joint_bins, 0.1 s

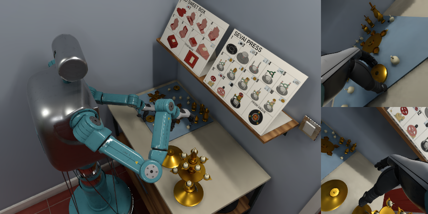R joints 47 46 -29 121 44 -98 42, 481 -262 323, 0 0 -100, 100 0 0, 96, tips 15 -12 123, 21 106 124, 4 106 125. L joints 20 12 -39 87 -6 -63 43, 483 107 22, 1 0 -100, -100 0 -1, 65, tips 15 -4 125, 24 -82 126, 6 -84 125. Torso joints 392. Base. Camera -24 -1003 1347, 33 63 -71, 88 -47 -1

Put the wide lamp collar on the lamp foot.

128 128 128 128 128 128 128 255 128 128 128 128 128 128 128 128 128 128 128 128 128 128 128 128 161 128 128 128 128 129 128 128 129 128 128 128 128 128
